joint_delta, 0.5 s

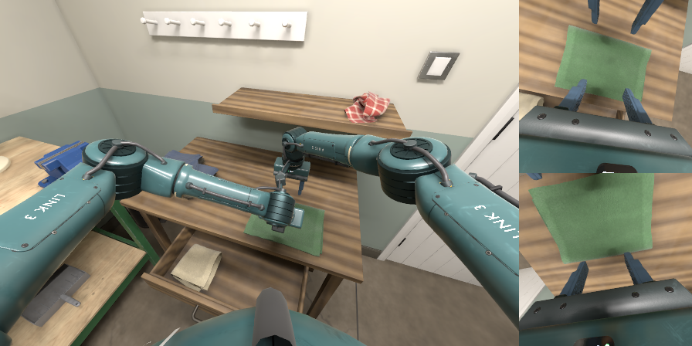R joints 86 2 -116 39 -74 69 -130, 614 -78 900, 5 -2 -100, 24 97 -1, 66. L joints 83 9 -111 96 45 -65 91, 483 -50 902, 53 -14 -84, -25 -97 1, 66. Torso joints 454. Base. Head 3 40. Camera 114 4 1392, 76 4 -64, 5 -100 0

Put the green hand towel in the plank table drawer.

R503503506506495503504500 L501502505503503497497500 T453 B500500500
